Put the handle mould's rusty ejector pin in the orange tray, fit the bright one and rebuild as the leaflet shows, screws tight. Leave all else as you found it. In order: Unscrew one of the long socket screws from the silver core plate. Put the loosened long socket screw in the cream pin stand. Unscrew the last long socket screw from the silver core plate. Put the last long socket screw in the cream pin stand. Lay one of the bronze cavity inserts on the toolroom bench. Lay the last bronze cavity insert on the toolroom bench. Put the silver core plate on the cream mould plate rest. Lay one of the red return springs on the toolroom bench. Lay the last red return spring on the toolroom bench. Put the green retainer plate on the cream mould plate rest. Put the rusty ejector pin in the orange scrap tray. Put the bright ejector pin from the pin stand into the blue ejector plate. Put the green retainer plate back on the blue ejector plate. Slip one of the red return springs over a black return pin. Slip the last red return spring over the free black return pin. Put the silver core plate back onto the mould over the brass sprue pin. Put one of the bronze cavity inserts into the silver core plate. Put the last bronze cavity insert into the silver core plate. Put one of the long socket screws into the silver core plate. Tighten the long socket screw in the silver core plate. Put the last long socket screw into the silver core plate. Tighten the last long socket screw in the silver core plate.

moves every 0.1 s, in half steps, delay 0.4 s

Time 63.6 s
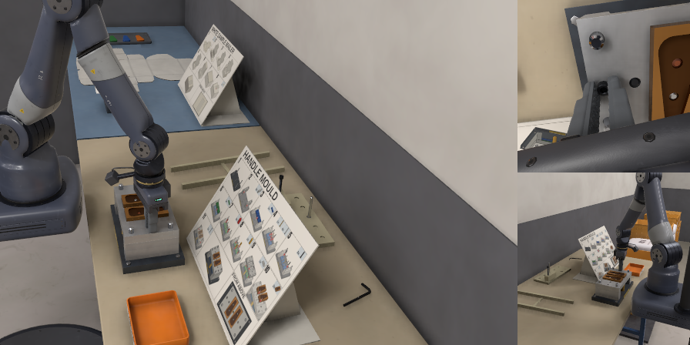C530 R450704524500600500443500582012e411571535

R501498497500390500500
R501498497500388500500
R501498497502390499500
R501498497502390499500
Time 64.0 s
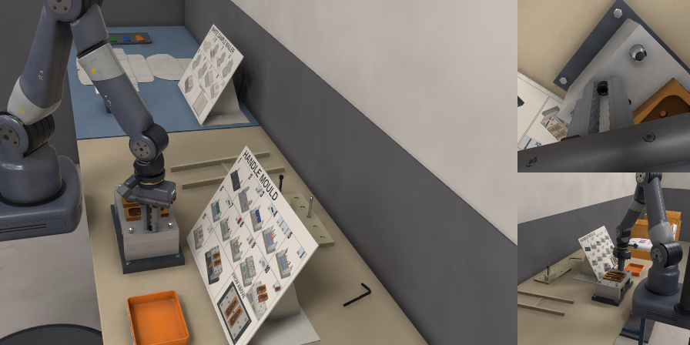C530 R450704524500600500400500503012e411571535

R501498497499390498500
R501498497499390498500
R501498497499390498500
R501498497499390498500
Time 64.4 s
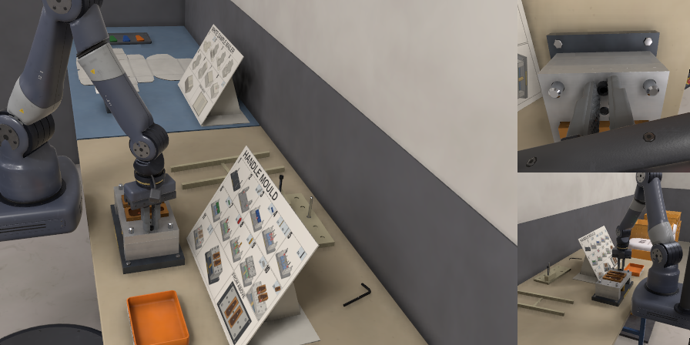C530 R450704524500600501424500435012e411571534

R502498499499390498500
R502498499499390498500
R502498499499388498500
R502498499499390498500
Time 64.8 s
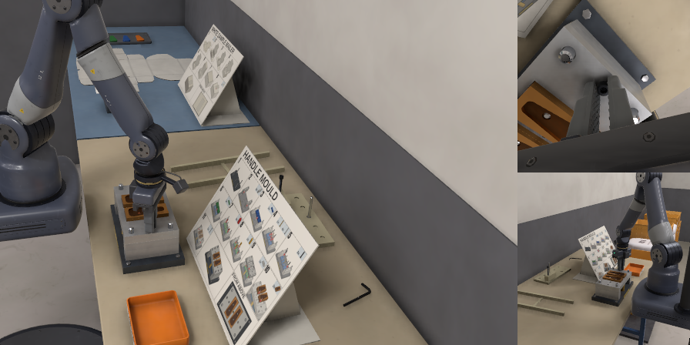C530 R449704524500600500497500400012e411571534

R502498499500390500500
R502498499500392500500
R502498499499388498500
R500498500501390497500
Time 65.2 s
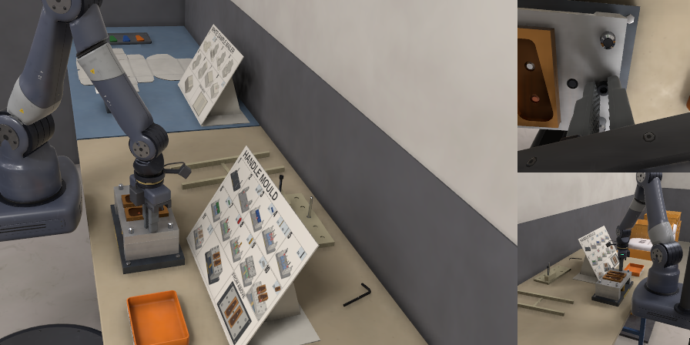C530 R450704524500600500573500431012e411571535

R500498500502390499500
R500498500499390498500
R500498500499390498500
R500498500500406500514
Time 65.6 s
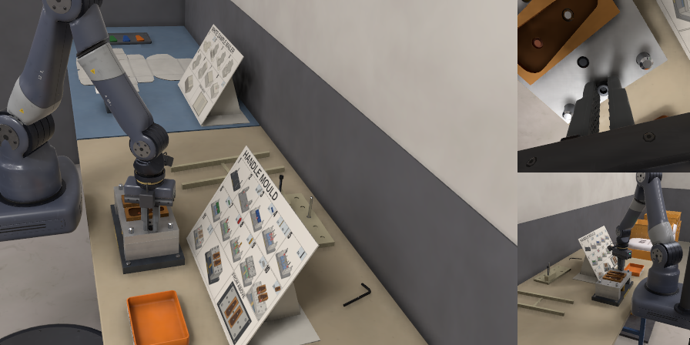C530 R450704523500600500600500508012e411571535

R500498500500482500505
R499500498500566500500
R497500499500604500500
R498500501500610500500
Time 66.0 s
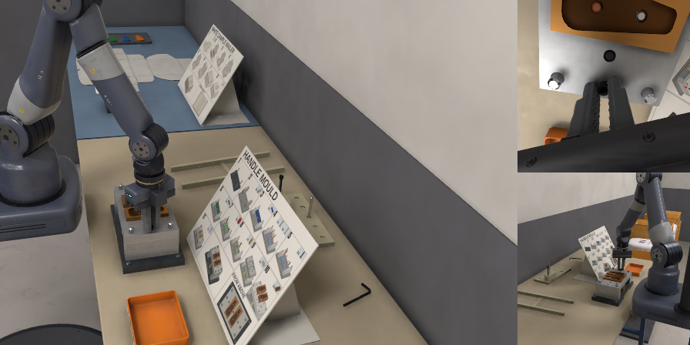C530 R450704524500600500562500578012e410571535

R500500500500610500500
R500500500500610500500
R500500500500610500500
R498500501500608500500
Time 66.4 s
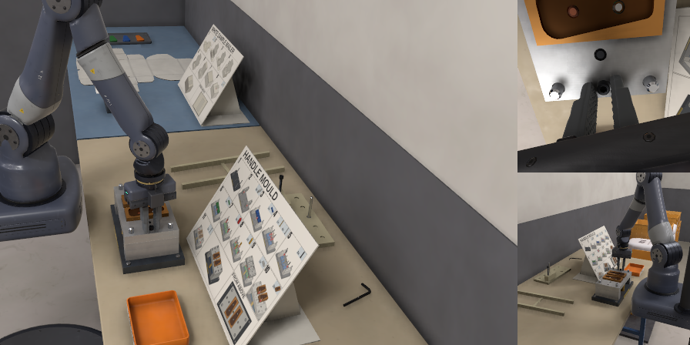C530 R450704523500600500591500542017e410571535

R498498501500608500500
R500498500500610500500
R499500498502610499500
R499500498502610499500
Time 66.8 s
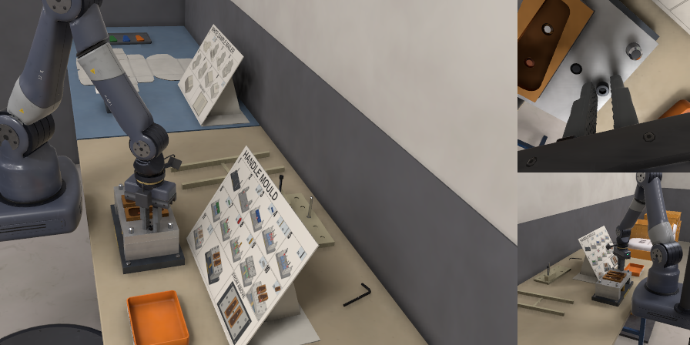C530 R450704523500600500592500461017e410571535

R498500501501610502500
R500500500501610502500
R500500500500610500500
R500498500500610500500
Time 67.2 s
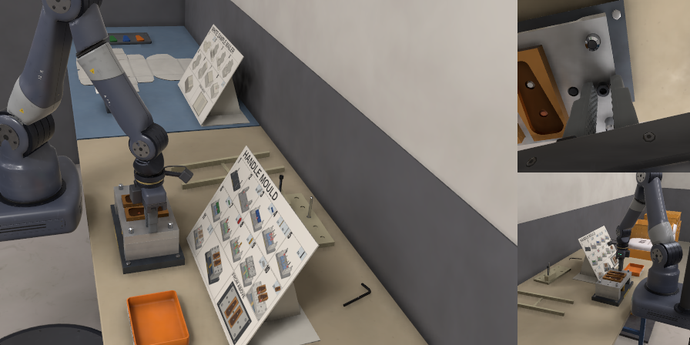C530 R450704523501600500533500405017e410571535

R498498501500610500500
R499500498500610500500
R499500498500610500500
R500500500500610500500
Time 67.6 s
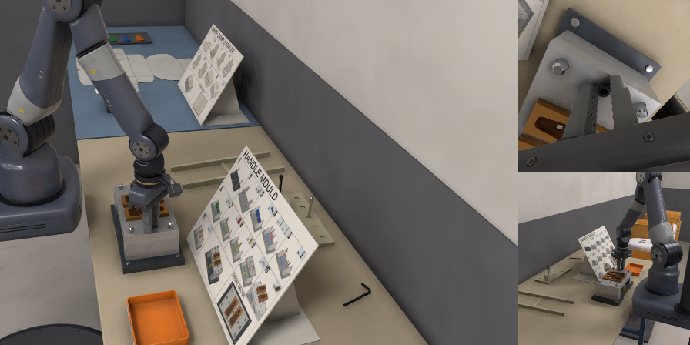C530 R450704523500600500451500413017e411571534

R498500501500610500500
R498500501500610500500
R500498500500610500500
R500498500500610500500
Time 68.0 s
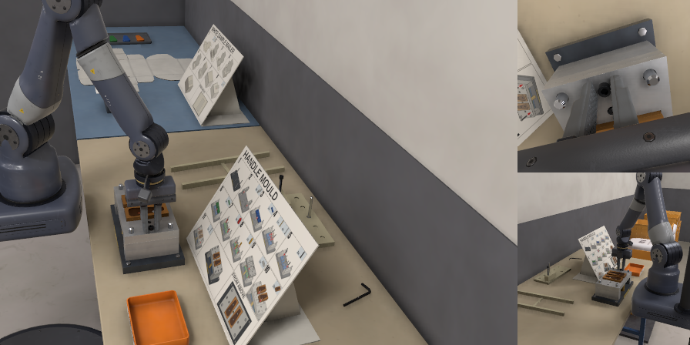C530 R450704523500600500401500488017e410571535

R500500500500610500500
R500500500500610500500
R500500500500610500500
R498498501500604500500
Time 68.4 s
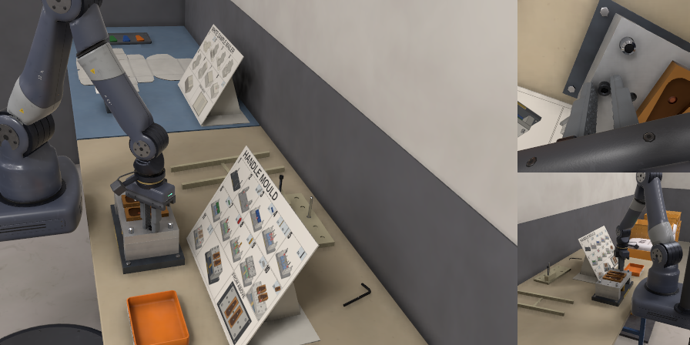C530 R450704523500600500418500557017e410571535

R497498499500564500500
R499500498
hold
R500500500
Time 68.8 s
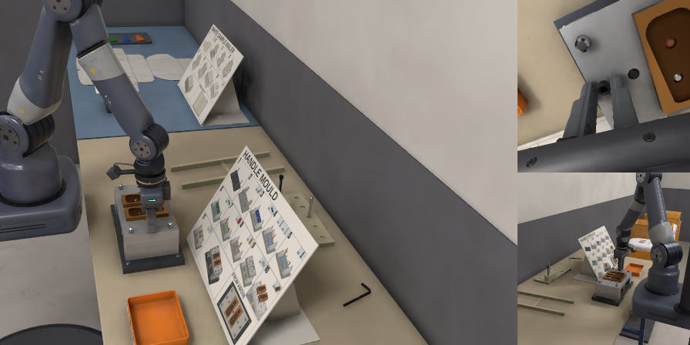C530 R450704524500600500487500599017e411571535

R498498501500492500483
R498498501500454500500
R500500500500412500500
R499500498500394500500
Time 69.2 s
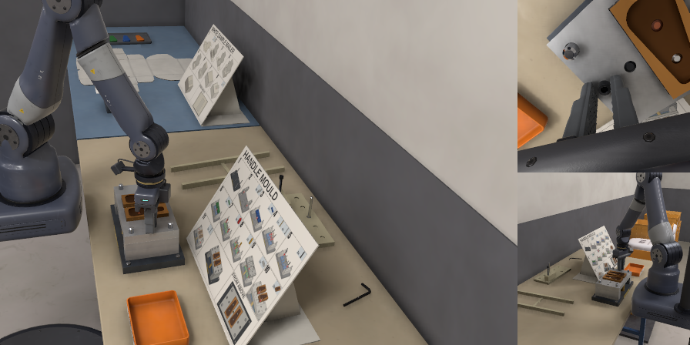C530 R450704523500600500506500600017e411571534

R499500498500390500500
R499500498500390500500
R499500498500390500500
R499500498502390499500
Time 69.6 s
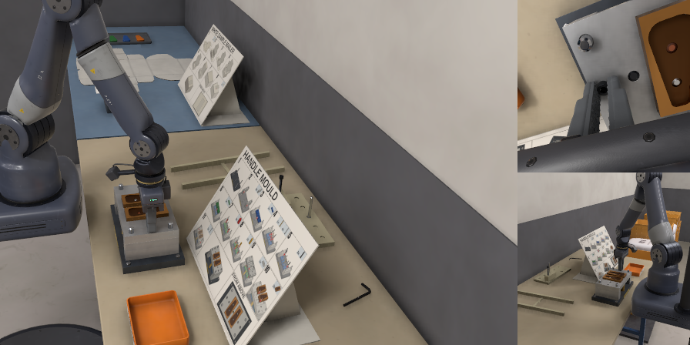C530 R450704524500600500462500592011e410571535

R499500498502390499500
R501500497499390498500
R501500497499390498500
R501500497499390498500
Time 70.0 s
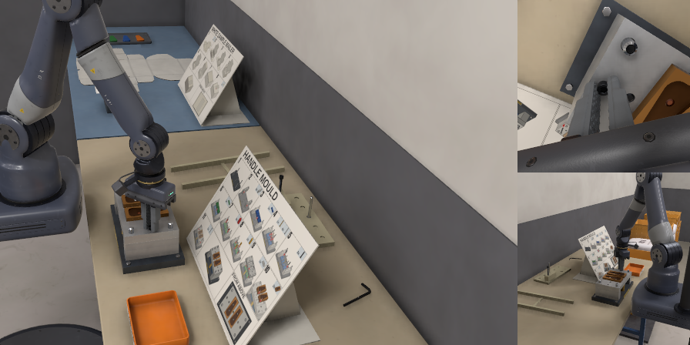C530 R450704524500600500406500534011e410571535

R501500497499390498500
R501500497499388498500
R501500497499390498500
R501500497499390498500
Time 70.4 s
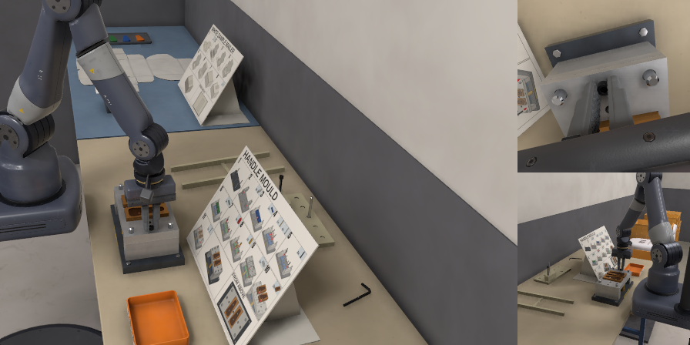C530 R450704524500600501417500444011e410571535

R501500497500390500500
R501500497500390500500
R502500499499390498500
R502500499499390498500
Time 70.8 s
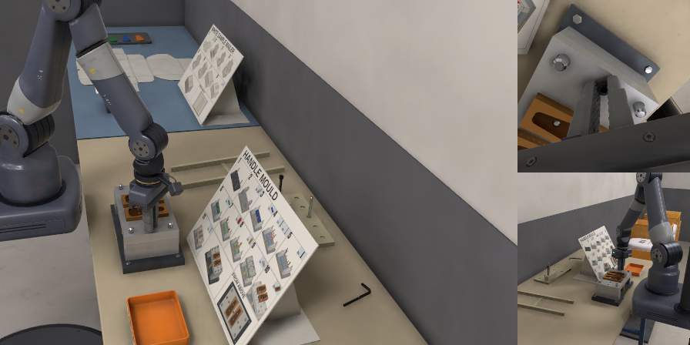C530 R449704524500600500477500403011e410570535

R502500499499390498500
R502500499499390498500
R502500499500390500500
R502500499500390500500
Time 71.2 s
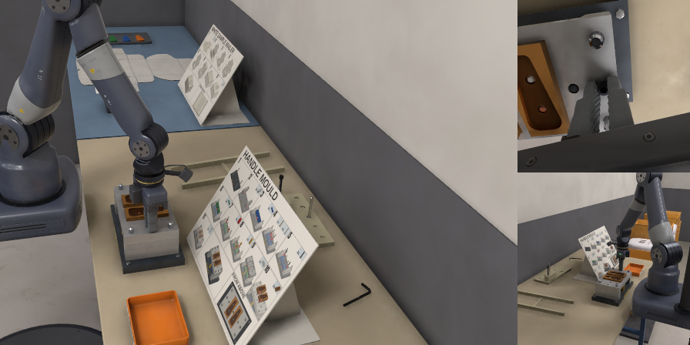C530 R449704524500600500556500417011e410571535

R500500500501390497500
R500500500501390497500
R500500500500388500500
R500500500500390500500
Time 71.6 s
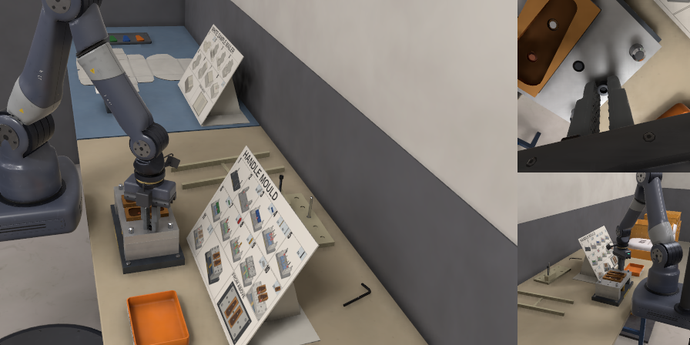C530 R450704523500600500599500487011e410571535

R500500500499404498514
R500500500499484498506
R499500498500566500500
R499498498500604500500
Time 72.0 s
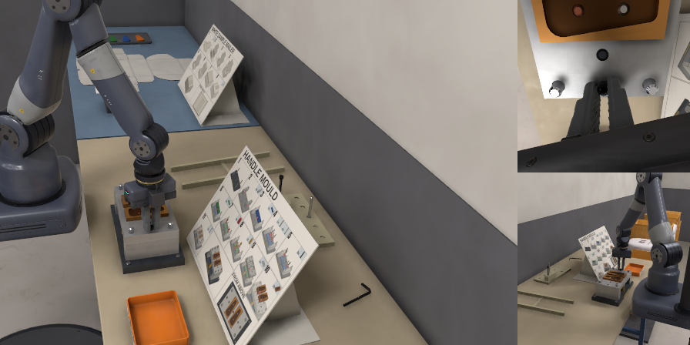C530 R450704523500600500576500565011e410571535

R498498501500610500500
R498500501500610500500
R500500500500612500500
R500500500500610500500
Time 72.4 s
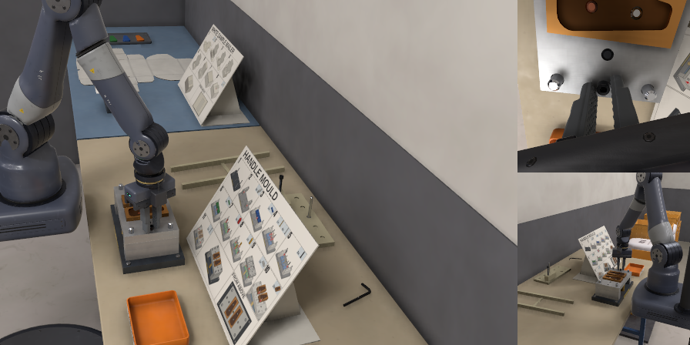C530 R450704523500600500580500560017e410570535

R500500500502608499500
R498500501502610499500
R497500499501610502500
R499498498501608502500
